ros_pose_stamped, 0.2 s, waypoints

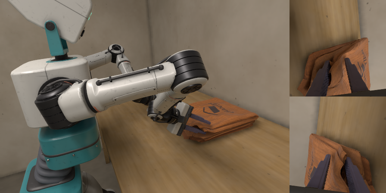R 573 -114 861, 85 0 -53, -53 0 -85, 36. L 573 103 861, 84 -1 -54, 54 0 84, 36. Base. Camera 91 -731 1284, 32 89 -32, 92 -37 -10
right_pose: {position: {x: 0.5728, y: -0.1138, z: 0.8610}, orientation: {x: -0.618, y: 0.617, z: -0.346, w: 0.342}}
right_gripper: {position: 0.0363}
left_pose: {position: {x: 0.5731, y: 0.1032, z: 0.8606}, orientation: {x: 0.621, y: 0.619, z: 0.337, w: 0.342}}
left_gripper: {position: 0.0356}
base: {forward: 0.0000, left: 0.0000, turn_left: 0.000}

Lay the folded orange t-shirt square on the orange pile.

right_pose: {position: {x: 0.5751, y: -0.1141, z: 0.8651}, orientation: {x: -0.619, y: 0.617, z: -0.346, w: 0.341}}
left_pose: {position: {x: 0.5753, y: 0.1028, z: 0.8647}, orientation: {x: 0.621, y: 0.620, z: 0.337, w: 0.342}}
left_gripper: {position: 0.0360}
